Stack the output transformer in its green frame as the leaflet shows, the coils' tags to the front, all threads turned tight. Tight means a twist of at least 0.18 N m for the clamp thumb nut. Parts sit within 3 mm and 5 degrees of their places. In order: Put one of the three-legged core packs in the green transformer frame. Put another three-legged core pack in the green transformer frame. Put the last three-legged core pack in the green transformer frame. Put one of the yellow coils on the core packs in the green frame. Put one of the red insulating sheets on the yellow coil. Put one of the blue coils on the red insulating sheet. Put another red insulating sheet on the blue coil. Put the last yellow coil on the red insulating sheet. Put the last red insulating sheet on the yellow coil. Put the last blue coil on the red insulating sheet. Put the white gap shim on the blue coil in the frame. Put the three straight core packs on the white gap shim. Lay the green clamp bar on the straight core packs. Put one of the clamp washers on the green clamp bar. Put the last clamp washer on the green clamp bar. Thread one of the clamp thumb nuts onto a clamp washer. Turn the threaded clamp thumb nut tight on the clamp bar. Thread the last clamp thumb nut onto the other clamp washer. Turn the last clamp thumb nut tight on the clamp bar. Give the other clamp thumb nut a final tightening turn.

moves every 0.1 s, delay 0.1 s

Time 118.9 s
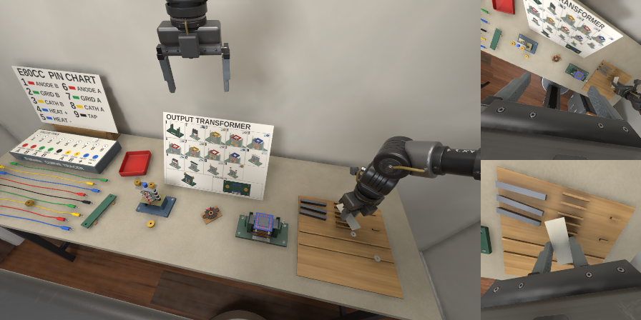C548 R583664334500600501594499535032e617557299 L474562360500600500600500504110e426487317

R440478496499474500500
R440479496499474500500
R440480495499474500500
R441482495500474501500
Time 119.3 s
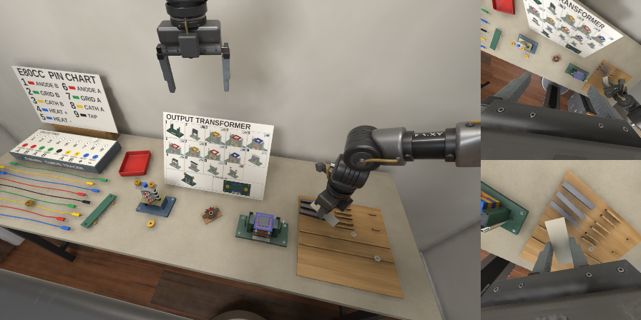C548 R560656332500600500576500565032e603551307 L474562360500600500600500504110e427487317

R441484496500474501500
R440488496500474500500
R441491496500475500500e448490515
R443495496500476500500e448494512
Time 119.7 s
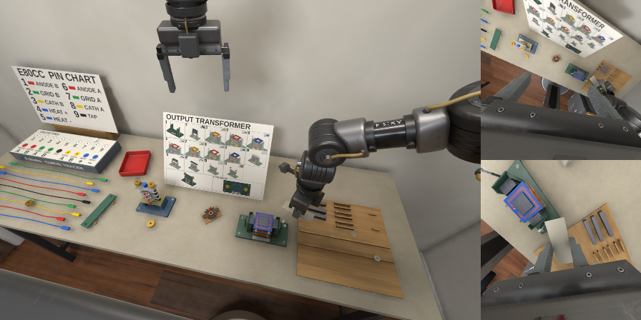C548 R537651331500600500550500587032e585547314 L474562360500600500600500504110e426487317

R446500496500477500500
R455509496500480500500
R466517497500485501500
R480526499500491501500
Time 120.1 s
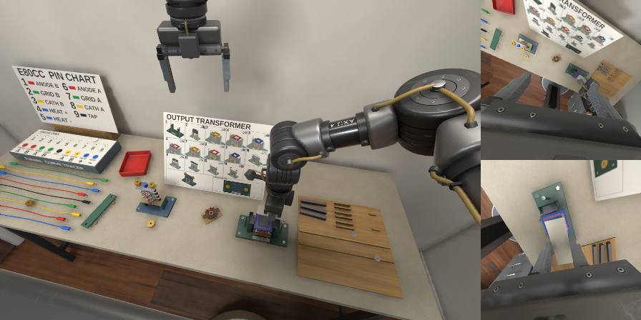C548 R519653330500600500524500597032e568549317 L474563360500600500600500504110e427487317

R491529500
R498522500500499500500
hold
hold
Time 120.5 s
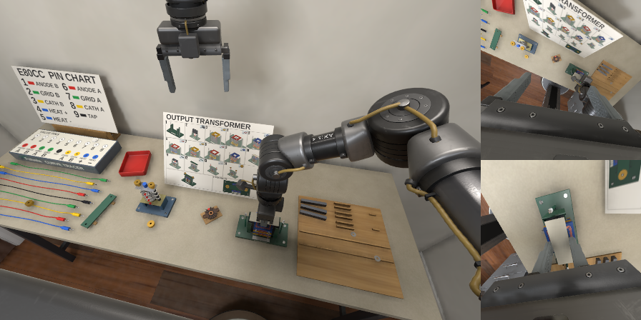C548 R517661329500600499521501598032e564556317 L474563360500600500600500504110e426487317

hold
R500502499
R500504500
R500507500
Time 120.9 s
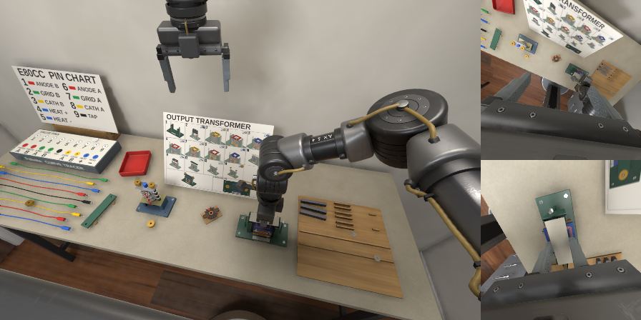C548 R517662329500600500521500598032e564556317 L474562360500600500600500504110e426487317

R500507500
R500505500501500500500
R500502500
hold
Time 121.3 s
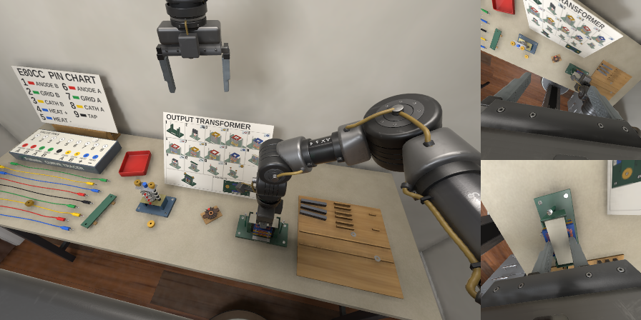C548 R517664329500600500521500598032e564558317 L474562360500600500600500504110e426487317

hold
R500503500
R500505500500500500510
R500505500500500500507
hold
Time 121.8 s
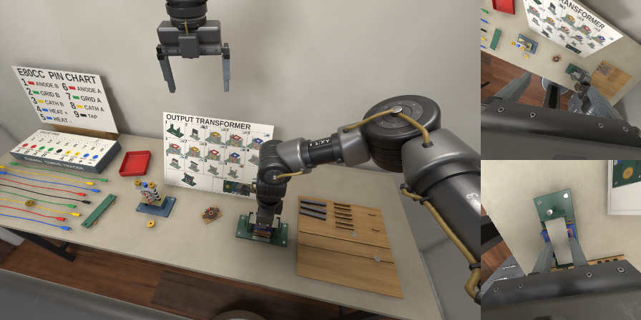C548 R517665330500600500521500598034e564559317 L474562360500600500600500504110e426487317

R500501499
hold
hold
hold
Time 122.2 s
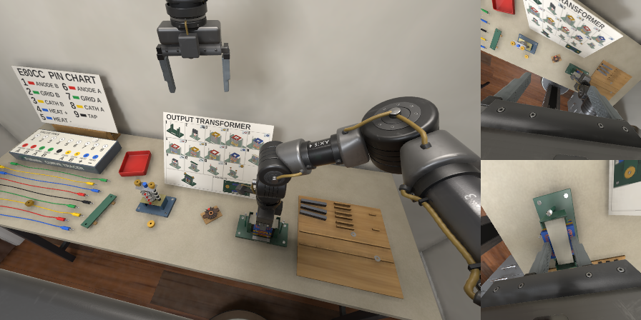C548 R517666329500600500521500598039e564559317 L474562360500600500600500504110e426487317

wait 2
R501490500
R504480501500500500535
R516472507
R530472512500501500500
R542476517
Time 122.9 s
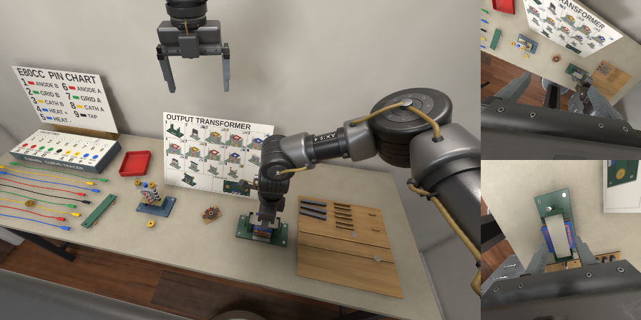C548 R520658331500600501521499598065e570552317 L474563360500600500600500504110e427487317

R549485519499502500500
R552498521499502500500
R553510522500502500500
R553523521500502500500
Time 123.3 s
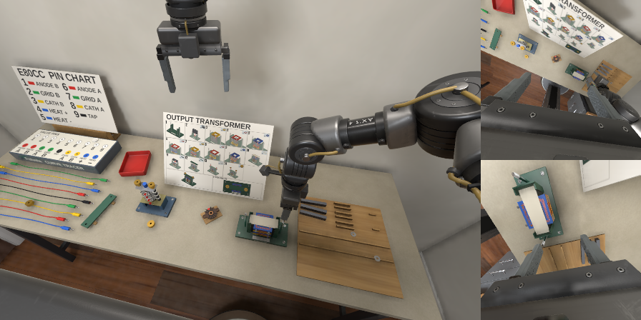C548 R538654338500600500523500597074e584549314 L474562360500600500600500504110e426487317

R552531521500502500500
R551537520500502500500e522532493
R548537520e517533493
R537535515501502499500e511533493
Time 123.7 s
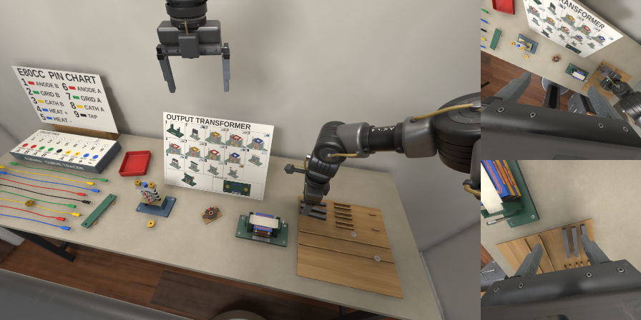C548 R558666346499600500526501597074e593559311 L474562360500600500600500504110e426487317

R523529510e504528495
R510518504e501518497
Re501507498
hold
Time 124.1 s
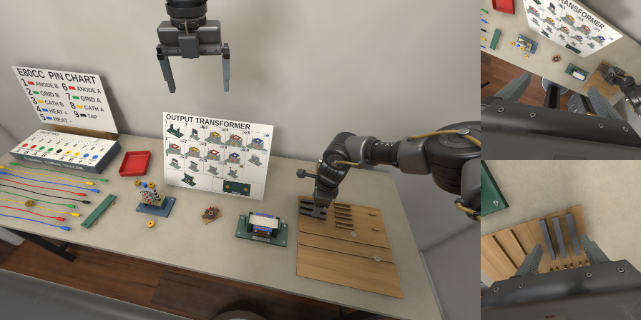C548 R567676350500600500527500596074e593567310 L474563360500600500600500504110e426487317

R499500499500500500500
hold
R499502500
R500505500
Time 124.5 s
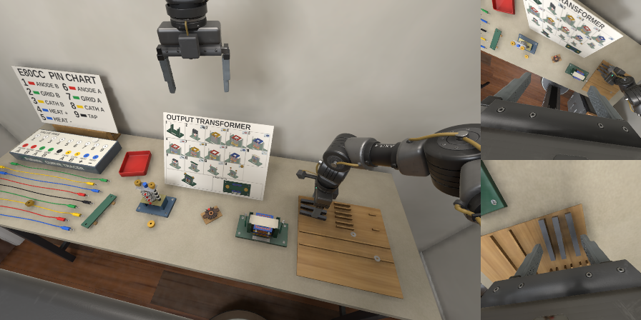C548 R567676350500600500527500596074e593567310 L474563360500600500600500504110e426487318

R500511499
R500518499
R500518500
hold
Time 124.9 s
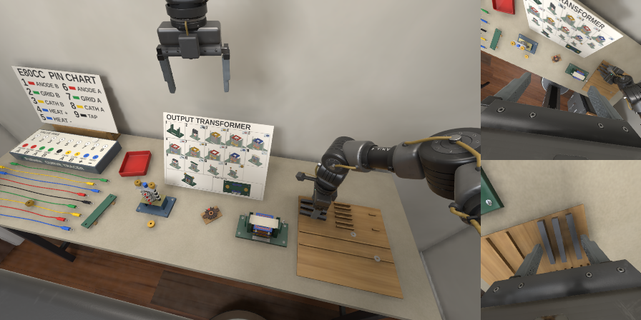C548 R567681349500600500527500596074e592572310 L474563360500600500600500504110e426487318

R499503500
hold
R499499500500500500460
R500499500500500500460
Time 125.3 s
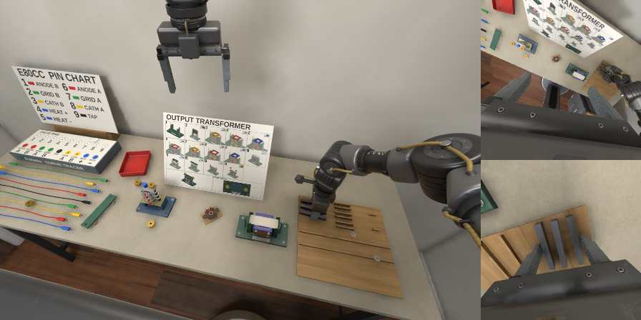C548 R567682349500600500527500596074e591572310 L474563360500600500600500504110e426487317

R500500500500500500460
R500500500500500500460
R500500500500500500468
hold
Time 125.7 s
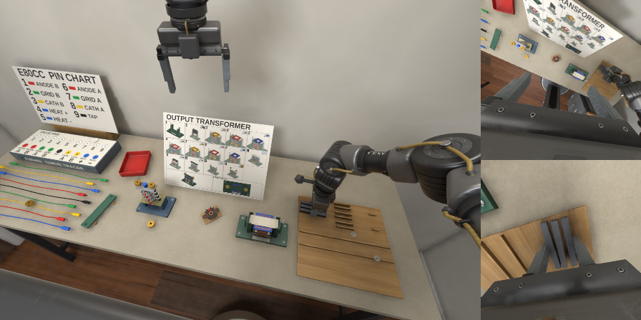C548 R567682350500600500527500596033e591572310 L474563360500600500600500504110e426487317

hold
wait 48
R499498499
R494488497
R486475494
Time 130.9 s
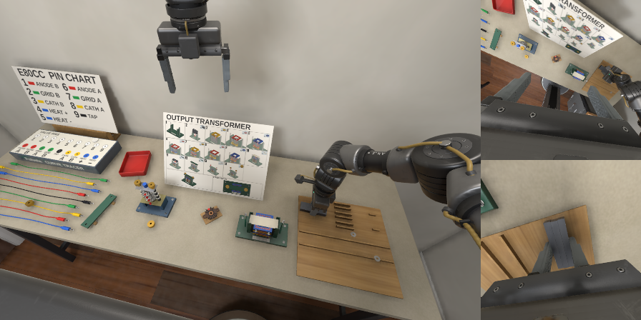C548 R566682349500600500527500596032e591572310 L474563360500600500600500504110e426487317

R471464489500499500500
R458460482500498500500
R449459479500497500500
R448459479
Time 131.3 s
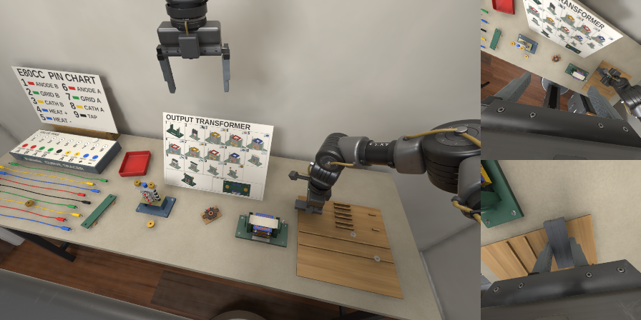C548 R555669345500600501526499597032e590562312 L474563360500600500600500504110e426487317

R448462479499498500500
R448465478499498500500
R448472478499498500500
R448479478500498500500
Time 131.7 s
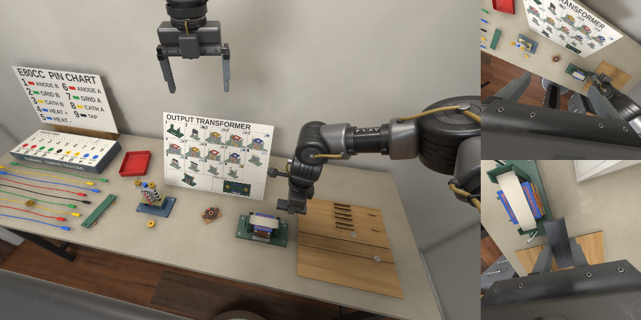C548 R535656337500600500523500597032e580554315 L474563360500600500600500504110e426487317

R453492480
R462504484500498501500
R476518490
R490527496
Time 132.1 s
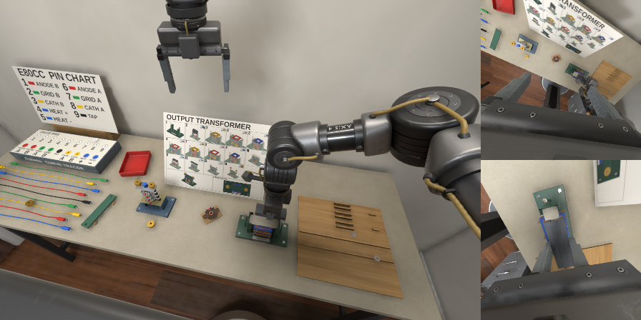C548 R518654330500600500521500598032e569557317 L474563360500600500600500504110e427487318

R499521499
R500509500500500500500
R500500500
hold
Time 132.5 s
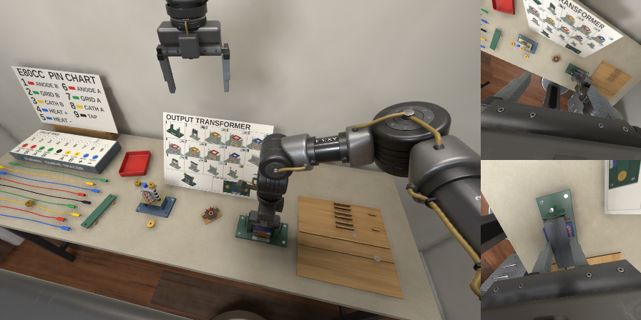C548 R516661329500600500520500598032e567561316 L474563360500600500600500504110e426487317

hold
hold
hold
hold
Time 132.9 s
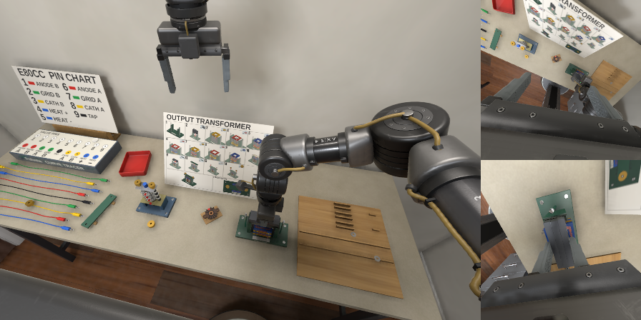C548 R517661329500600500520500598032e568561316 L474563360500600500600500504110e426487317

hold
hold
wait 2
R500500500
R500501500
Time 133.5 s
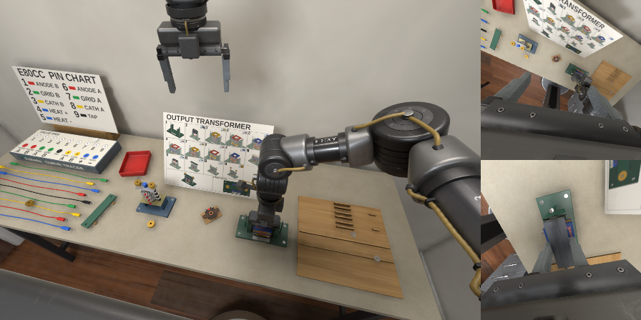C548 R517661329500600500520500598032e568561316 L474563360500600500600500504110e426487317

R500503499
R500504499
R500504499
R500503500
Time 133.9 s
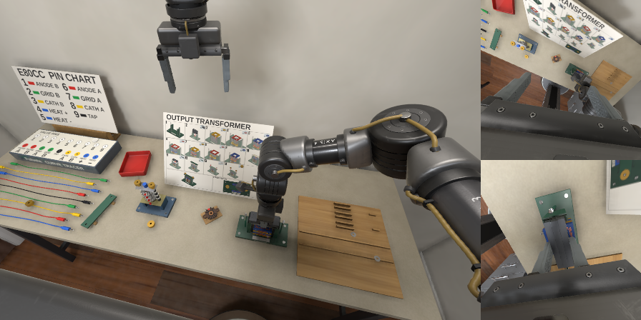C548 R517663329500600500520500598032e567562316 L474563360500600500600500504110e426487317

R500502500
hold
hold
hold
hold
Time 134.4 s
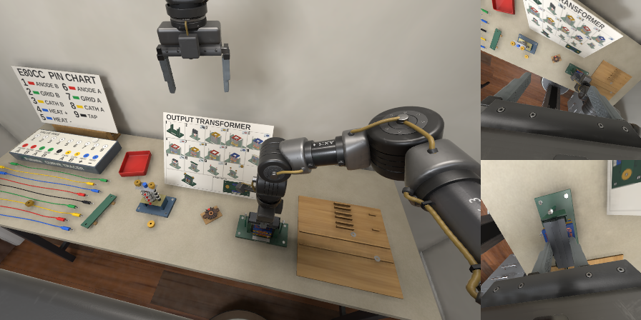C548 R517664329500600500520500598032e567563316 L474563360500600500600500504110e426487317

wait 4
R500500500
R500502500500500500510
R500502499
R500501499
hold
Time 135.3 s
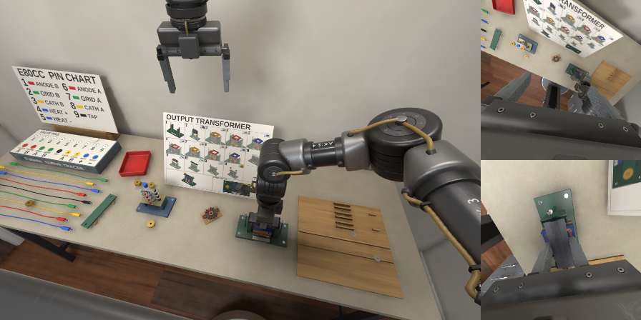C548 R516664329500600500520500598042e567563316 L474563360500600500600500504110e426487317

hold
hold
R500492500 L498506500500500500460
R501484500500501500500 L494512499500501500460
R507477500500503500500 L486519498500501500460
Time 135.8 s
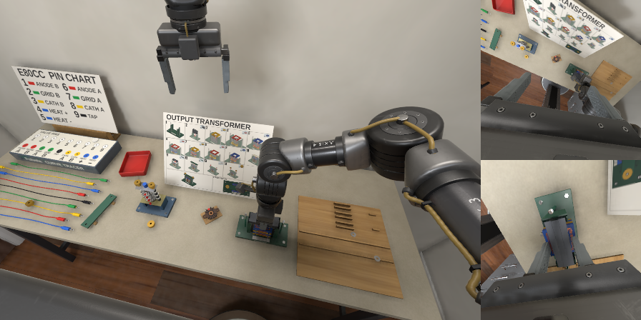C548 R517662329500600500521500598042e567562316 L473565360500600500600500503110e425488318

R515477499500506500482 L477523498500502500500
R531480498500512500500 L466528497500503500460
R544485498500518500500 L459531496500505500461e460515501
R554493498500522500500e549492490 L454534495500505500500e456517499
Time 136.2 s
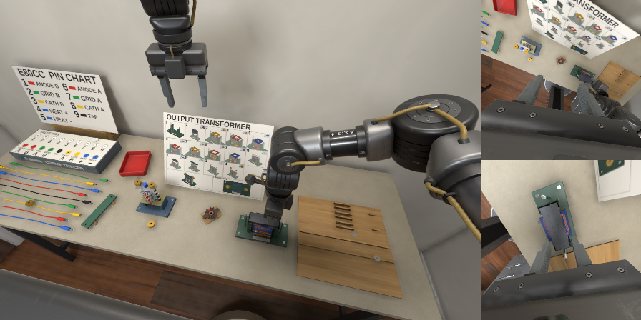C548 R527654329500600500535500594026e579556315 L462575359500600500600500499053e413493320

R555500497500523500500 L452535494500505500500e456518497
R557507497500523500500 L450537494500505500500e453526499
R556512497499523500500 L449539495500505500500e452533500
R555517497499523500500 L449540495500506500500e455533498
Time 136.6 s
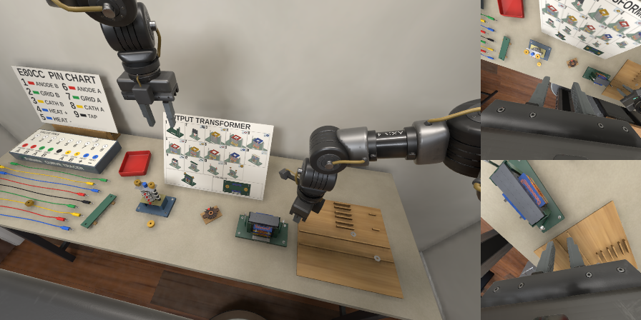C548 R548655328500600500561500579024e598556310 L443589357501600500600499492043e395503320

R555520498500523499500 L449541495500506500500e459530494
R556523497500523499500 L450541495500505500500e460532491
R557523497500523500500 L450543494500505501500e460539491
R556523497500523500500 L450543494500505501500e463538489
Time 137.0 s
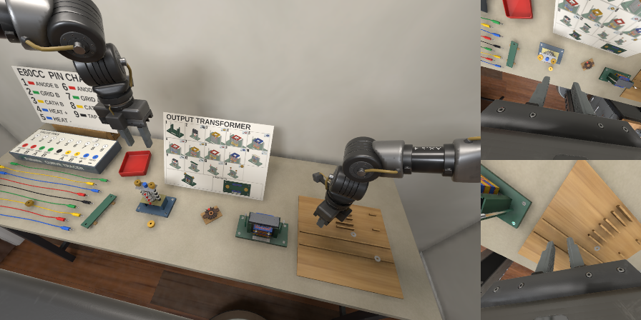C548 R570664327500600500583500556024e614562301 L423605355501600500599499485043e379516317

R556523497500522500500 L450544495500505500500e464539486
R554523498500522500500 L449545495500505500500e466539484
R551521497500520500500 L449546495501505500500e470539483
R538517498501516500500 L449547495501505501500e472538481
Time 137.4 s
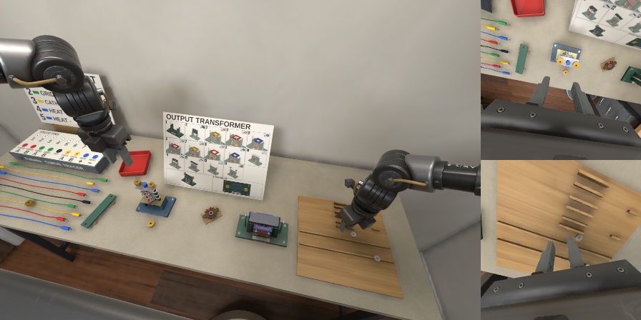C548 R591673326500600499595501530024e625567291 L404623353501600500598499478043e366531311

R525514499501510500500 L450548495500505501500e475539481
R511508500 L450549495500506500500e478540481
L449551495500506500500e480537481
R500500500500500499500 L448553495501505500500e485534483
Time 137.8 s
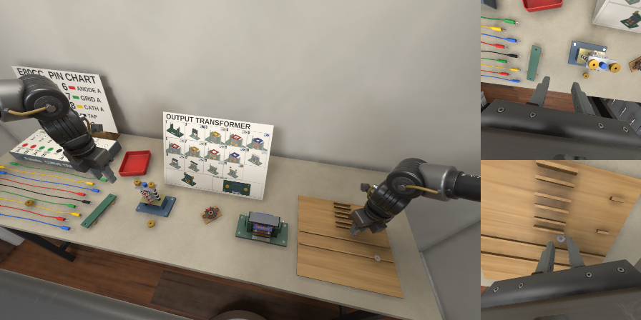C548 R597677325499600500598500522024e627569288 L384642351501600499596499471043e357546304

L450553495501505500500e490530488
R500500500 L456552495501505500500e496524494
L463549496501504501500e500524500
L475545498501503501500e504523504
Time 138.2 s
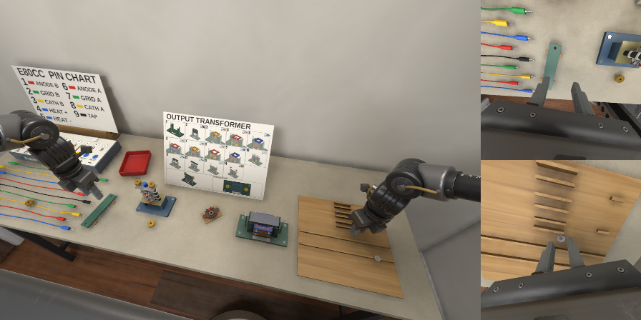C548 R597676326500600500598500522024e627569288 L367661349500600500594500465043e355556301

L484543499
L493536500
L498529500
L501517500
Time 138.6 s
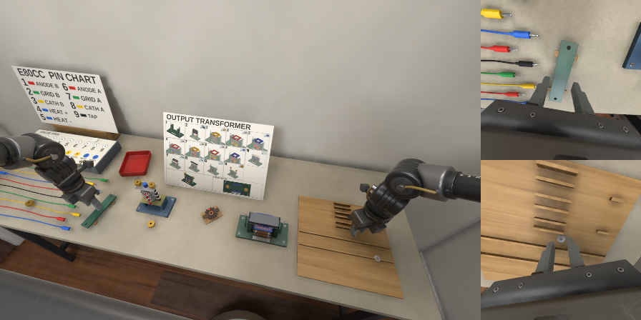C548 R597677325500600500598500522024e627569288 L362677349500600500593500464043e358564304

hold
hold
hold
hold
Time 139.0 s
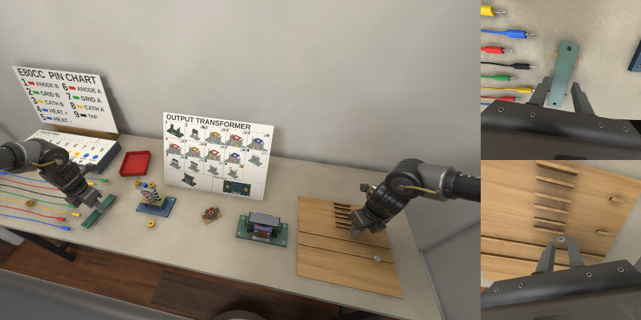C548 R597677326500600500598500522024e627569288 L363678349500600500593500464043e359565305

L500503501
L500506501
L500510500
L500511499
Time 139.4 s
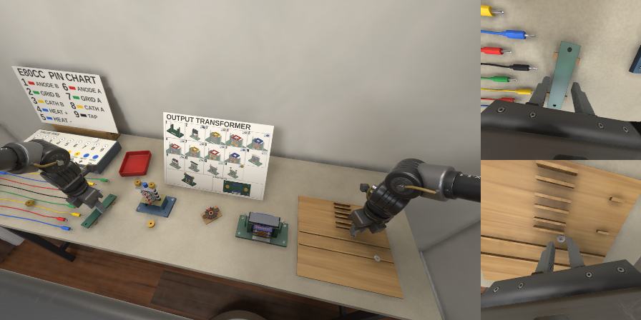C548 R597677325500600500598500522024e627569288 L363680349500600500593500464043e359566305

L500508499
hold
hold
L501500500500501500478
hold
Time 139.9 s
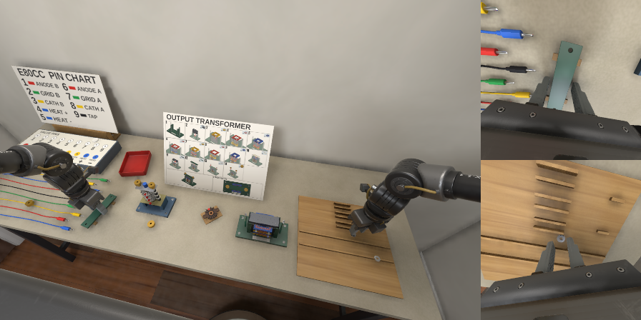C548 R597677326500600500598500522024e627569288 L363682349500600500593500464043e360568306

hold
hold
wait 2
L499491500
L499480500
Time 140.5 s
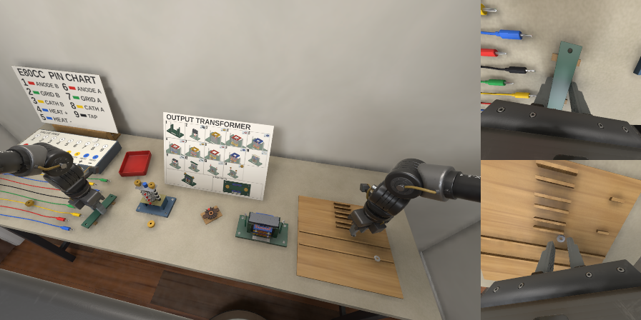C548 R597677325500600500598500522024e627569288 L363682349500600500593500463033e360567306

L500468500
L501461499
L503456499
L507454499500501500500
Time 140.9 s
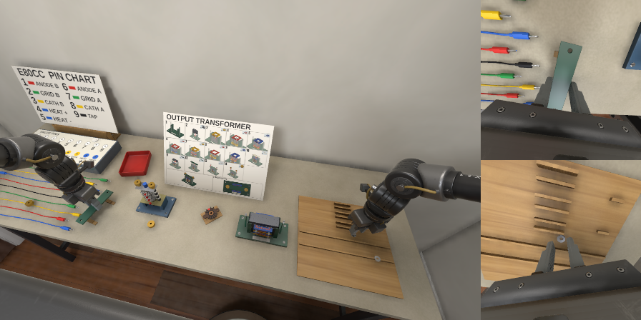C548 R597676325500600500598500522024e627569288 L363670349500600500593500463033e355560301

L517453498499504500500e492479490
L528453497499507500500e495481494
L542454495499511500500e498481499
L552457493500513500500
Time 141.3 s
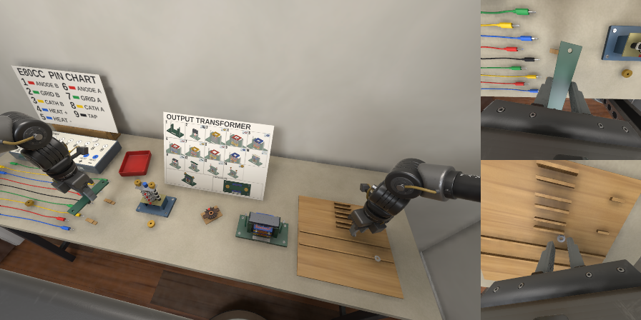C548 R597676325500600500598500522024e628569288 L370652348500600500590500457033e353553298

L560462493500515499500
L562468493500516499500
L563477492499517500500
L564483492499517500500
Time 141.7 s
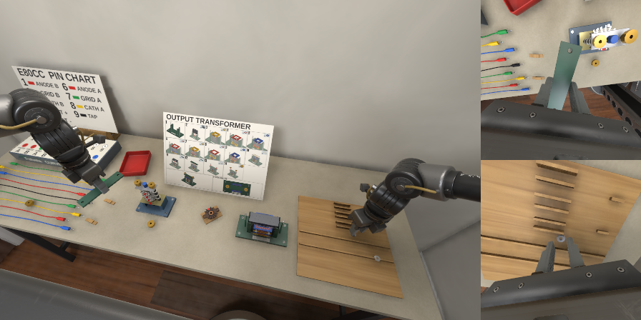C548 R597676326500600500598500522024e627569288 L392638346500600501580500440033e357548303

L563491492499516500500e527491534
L564495492500516499500e533492536
L563499492500516499500e536492537
L564502492500516499500e543489539
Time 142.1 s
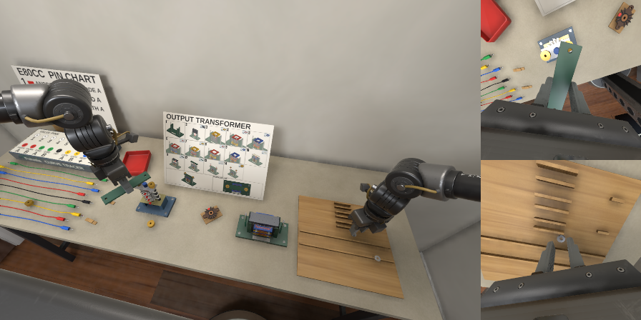C548 R597676325500600500598500522024e627568288 L416635343500600500565500424033e368545317

L562505492499516500500e550490540
L563507492500517500500e554495538
L563508492500517500500e556502535
L562509491500516499500e557505530
